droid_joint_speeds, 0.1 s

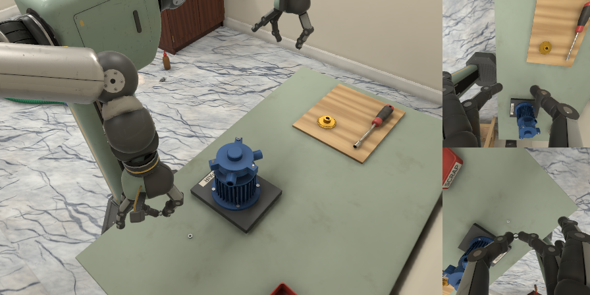R joints 129 39 -126 109 -70 24 -69, 512 -231 190, 1 1 -100, -72 -70 -1, 5, tips 0 -13 144, 23 78 145, 0 10 146, -23 78 145. L joints 157 53 -139 118 -83 35 -39, 432 342 291, 0 0 -100, 100 0 0, 47, tips 0 33 145, 23 -103 129, 0 -32 146, -23 -103 129. Torso joints 703. Base. Camera 869 -401 761, -48 49 -73, 75 66 -5

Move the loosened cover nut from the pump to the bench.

[-0.49, 0.09, -0.10, 0.01, 0.29, -0.50, 0.09, 1.00, 0.000, 0.000, 0.000, 0.000, 0.000, 0.000, 0.000, 0.000, 0.000, 0.000, 0.000, 0.000, 0.00, 0.00, 0.00, 0.00, 0.00, 0.00, 0.00, 0.62, 0.000, 0.000, 0.000, 0.000, 0.000, 0.000, 0.000, 0.000, 0.000, 0.000, 0.000, 0.000, 0.000, 0.000, 0.000, 0.00]
